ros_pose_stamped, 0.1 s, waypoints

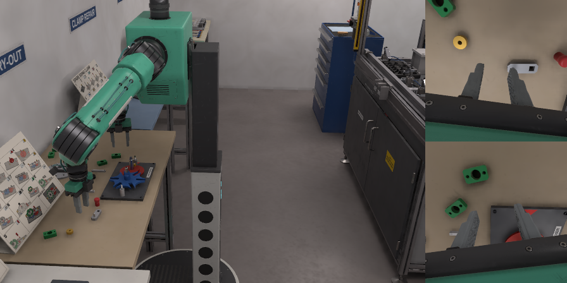R 292 -176 93, 0 0 -100, -98 -21 0, 54. L 315 325 78, 0 0 -100, -26 -97 0, 37. Base. Camera -230 1693 1009, 4 -90 -43, -100 -5 1
right_pose: {position: {x: 0.2919, y: -0.1763, z: 0.0933}, orientation: {x: 0.777, y: -0.629, z: -0.001, w: 0.002}}
right_gripper: {position: 0.0537}
left_pose: {position: {x: 0.3148, y: 0.3255, z: 0.0783}, orientation: {x: 0.991, y: -0.132, z: -0.001, w: 0.001}}
left_gripper: {position: 0.0367}
base: {forward: 0.0000, left: 0.0000, turn_left: 0.000}

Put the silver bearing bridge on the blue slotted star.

right_pose: {position: {x: 0.3526, y: -0.2204, z: 0.0918}, orientation: {x: 0.765, y: -0.644, z: -0.002, w: 0.003}}
left_pose: {position: {x: 0.3472, y: 0.3742, z: 0.0583}, orientation: {x: 0.991, y: -0.134, z: -0.002, w: -0.001}}
base: {forward: 0.0001, left: -0.0005, turn_left: 0.000}
